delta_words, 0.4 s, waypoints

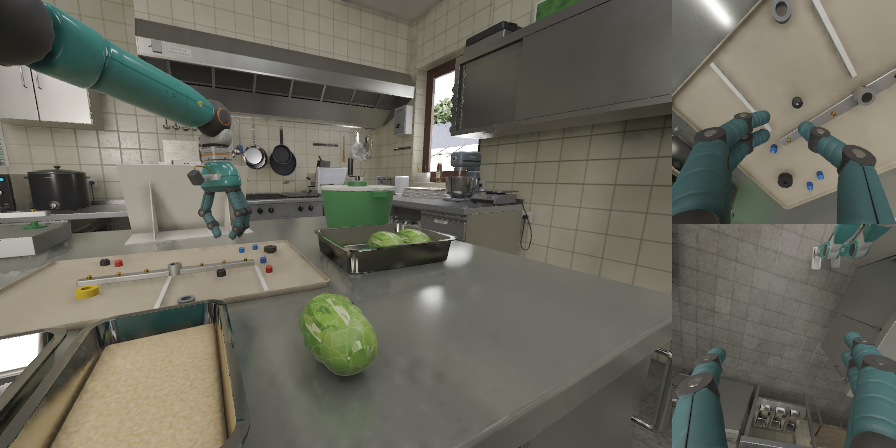R 519 -217 -219, 0 100 0, -71 0 71, 126, tips 0 -75 146, 12 74 147, -12 74 147. L -240 119 589, 5 100 -1, -96 5 28, 31, tips 0 25 146, 12 -23 147, -12 -23 147. Base. Head 45 10. Camera 227, 0 17 98, 100 0 0

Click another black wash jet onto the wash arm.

R right 0 tipaway 0 L left 22 down 64 away 2 tipnear 1 cw 2 open 1t500500500i500500500m500499500 B500500500
